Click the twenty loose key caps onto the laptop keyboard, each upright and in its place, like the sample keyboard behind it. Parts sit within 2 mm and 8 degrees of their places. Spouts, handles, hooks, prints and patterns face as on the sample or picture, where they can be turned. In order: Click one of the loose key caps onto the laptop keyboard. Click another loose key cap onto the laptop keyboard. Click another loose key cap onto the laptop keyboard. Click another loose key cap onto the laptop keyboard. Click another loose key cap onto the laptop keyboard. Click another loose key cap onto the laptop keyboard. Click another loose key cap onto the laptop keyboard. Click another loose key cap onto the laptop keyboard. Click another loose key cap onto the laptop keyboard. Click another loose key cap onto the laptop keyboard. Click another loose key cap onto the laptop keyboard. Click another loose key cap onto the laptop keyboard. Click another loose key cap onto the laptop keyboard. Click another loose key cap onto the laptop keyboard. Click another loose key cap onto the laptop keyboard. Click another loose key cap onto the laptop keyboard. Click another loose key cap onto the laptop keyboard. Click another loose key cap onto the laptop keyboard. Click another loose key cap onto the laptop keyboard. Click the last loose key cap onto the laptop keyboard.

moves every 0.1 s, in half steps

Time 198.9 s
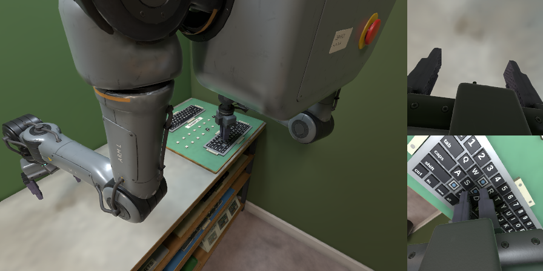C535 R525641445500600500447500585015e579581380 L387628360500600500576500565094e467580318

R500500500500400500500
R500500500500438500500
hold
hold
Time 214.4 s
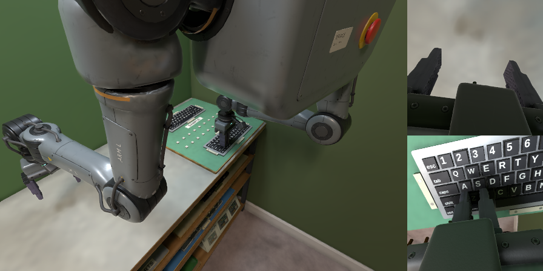C535 R524644437500600500559500580015e590579377 L387628360500600500576500565094e467580318

R500506500500500500507
hold
hold
hold
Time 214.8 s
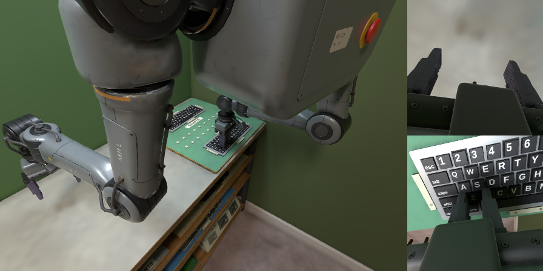C535 R524645437500600500559500580022e591579377 L387628360500600500576500565094e467580318

hold
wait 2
R496496497
R495492494
R491494487
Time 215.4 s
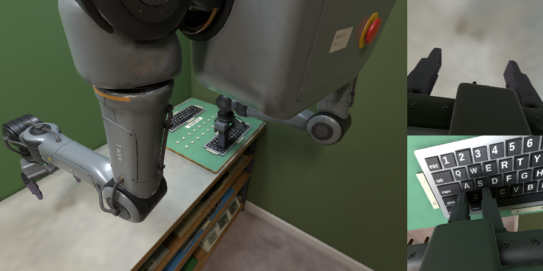C535 R523644436500600500559500580022e590579377 L387628360500600500576500565094e467580318

R489500483
R492510488
R496516496
R500516500
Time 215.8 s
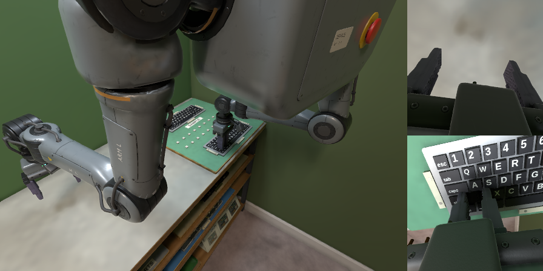C535 R522645434500600500559500581022e592579378 L388628360500600500576500565094e467580318

R500520500
R500522500
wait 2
R499500498500502500500
R496480496500504500540
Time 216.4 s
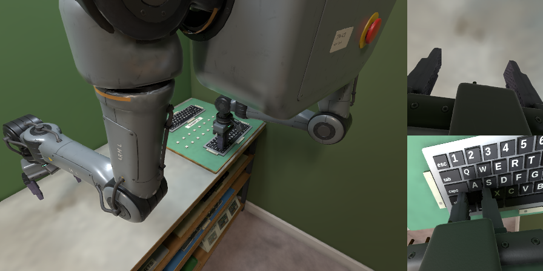C535 R522645434500600500560500580022e591579377 L387628360500600500576500565094e467580318

R488460486500508500540
R480452474500512500540e498500492
R471448459500514500540e499500498
R463444451500514500540e500500504
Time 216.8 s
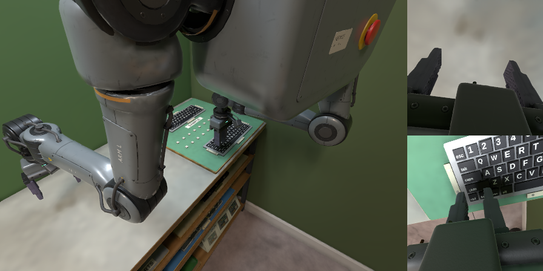C535 R518635428500600500566500575033e591579376 L387628360500600500576500565094e467580318

R464452453500514500540e500500509
R469464460500514500540e496502511
R478478469500514500532
R485492478500512500500
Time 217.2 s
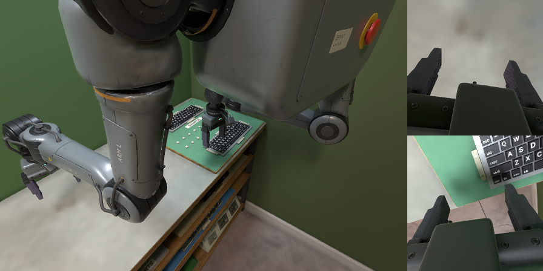C535 R511626419500600500574500568090e592579379 L387628360500600500576500565094e467580318

R493498490500508500500
hold
hold
hold
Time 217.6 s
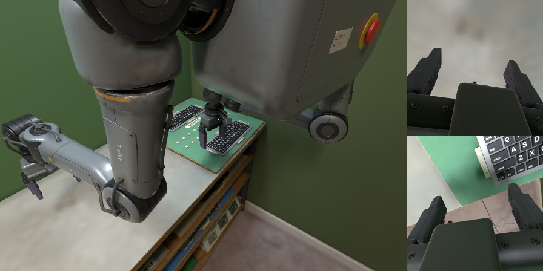C535 R510626418500600501576500565094e592579379 L387628360500600500576500565094e467580318

hold
hold
hold
hold
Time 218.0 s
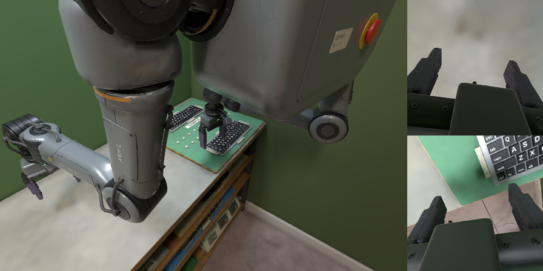C535 R510626418500600500576500565094e592579379 L387628360500600500576500565094e467580318

hold
hold
hold
hold
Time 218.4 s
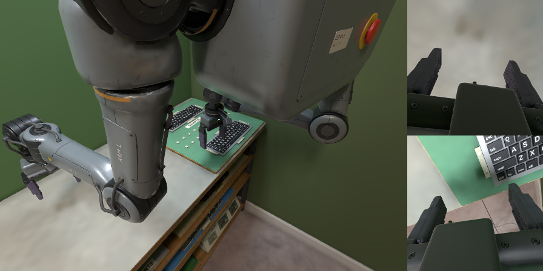C535 R510626418500600500576500565094e592579379 L387628360500600500576500565094e467580318

done
